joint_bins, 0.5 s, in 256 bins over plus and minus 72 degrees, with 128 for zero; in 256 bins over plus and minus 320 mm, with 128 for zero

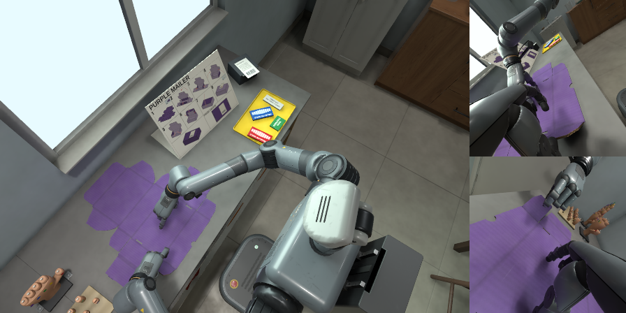R joints 43 21 -58 83 64 -52 -39, 534 89 15, 12 3 -99, 0 100 3, 70, tips 16 -13 122, 29 103 124, 6 44 75, -13 40 67. L joints -8 51 -7 117 84 -67 -55, 426 257 56, 3 -11 -99, -31 94 -12, 30, tips 19 -16 108, 27 -80 111, 6 -44 75, -13 -40 67. Torso joints 684. Camera 189 248 1232, 19 -40 -90, -83 -55 6

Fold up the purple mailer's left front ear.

128 128 128 128 128 128 128 145 128 128 128 128 128 128 128 128 128 128 128 128 126 128 130 122 132 128 120 77 127 129 129 128 128 128 128 128 128 128 128 128 128
